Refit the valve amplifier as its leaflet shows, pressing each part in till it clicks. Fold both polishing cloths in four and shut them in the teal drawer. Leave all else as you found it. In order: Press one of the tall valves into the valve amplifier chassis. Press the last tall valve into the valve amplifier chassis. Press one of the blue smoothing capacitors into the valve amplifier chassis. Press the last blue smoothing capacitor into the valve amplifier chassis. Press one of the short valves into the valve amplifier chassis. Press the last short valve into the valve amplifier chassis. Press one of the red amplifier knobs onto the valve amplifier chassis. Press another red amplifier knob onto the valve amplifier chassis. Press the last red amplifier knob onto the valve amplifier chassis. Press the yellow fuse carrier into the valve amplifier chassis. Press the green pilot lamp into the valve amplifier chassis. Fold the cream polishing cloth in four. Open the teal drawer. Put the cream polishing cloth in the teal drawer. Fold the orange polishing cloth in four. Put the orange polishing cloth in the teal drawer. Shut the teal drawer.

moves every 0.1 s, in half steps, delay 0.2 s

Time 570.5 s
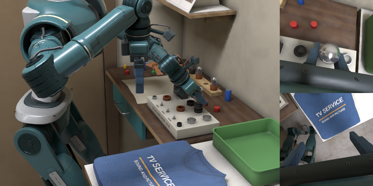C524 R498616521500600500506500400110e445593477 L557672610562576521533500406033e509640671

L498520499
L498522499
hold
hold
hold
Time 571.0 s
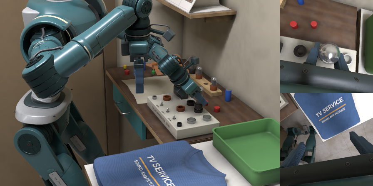C524 R498616521500600500506500400110e445593477 L557672610562576521533500406033e510639672

L499510497
L499504497
L499500497
L498494499
hold
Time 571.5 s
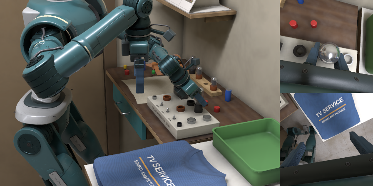C524 R498616521500600500506500400110e445593477 L557673610561576521533500405033e510640672

hold
hold
L499496497500500500521
L499498497
L498502499
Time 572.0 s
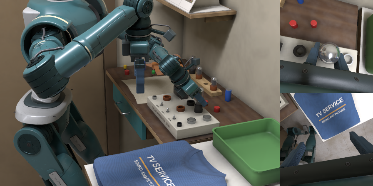C524 R498616521500600500506500400110e445593477 L557673610561577521533500405033e510640672

hold
hold
hold
hold
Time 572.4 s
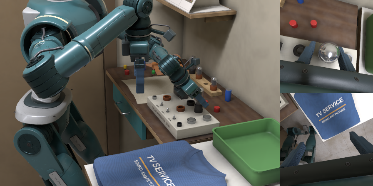C524 R498616521500600500506500400110e445593477 L557673609561577521533500405054e510640671

hold
L490486497
L477468493
L464448487
L455438488e510482488
L454436500e526448504
L457440518500500500500e540410525
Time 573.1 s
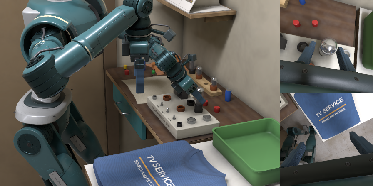C524 R498616521500600500506500400110e445593477 L553667608561577521532500405054e510639670

L464452543e534408546
L472468565e515432565
L480484580e502446582
L486494586e494446588
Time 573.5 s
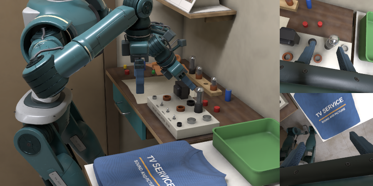C524 R498616521500600500506500400110e445593477 L544655611561576520532500405054e517624674

L489500589e485444590
L490500587e477444587
L490500587e470444585
L489502589e459458584
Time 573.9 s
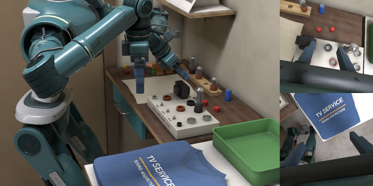C524 R498616521500600500506500400110e445593477 L540652629561576520532500405054e516613692

L490502587499498502500e449476589
L492504586e440492584
L499508585e433498580
L503514585e426502576
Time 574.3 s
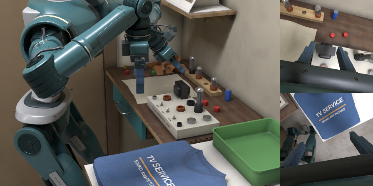C524 R498616521500600500506500400110e445593477 L538653645561576521532500405054e508604711

L505518585e421502574
L507518586500500500500
L508518584
L508518584
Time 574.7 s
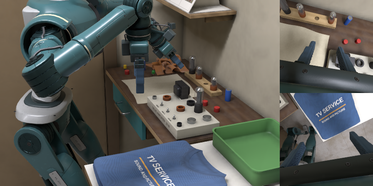C524 R498616521500600500506500400110e445592477 L539655665561577521532500405054e492604727

L507518586
L508518584
L506514569
L504510547
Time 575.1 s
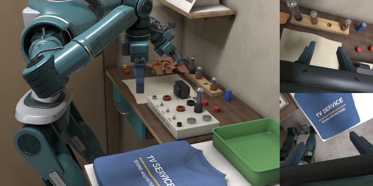C524 R498616521500600500506500400110e445593477 L541659683561577521532500405054e475603738

L502506526
hold
hold
hold
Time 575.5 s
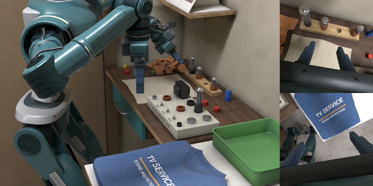C524 R498616521500600500506500400110e445593477 L542661694561576521532500405054e465603742

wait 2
Le496508499
hold
Le494512498
hold
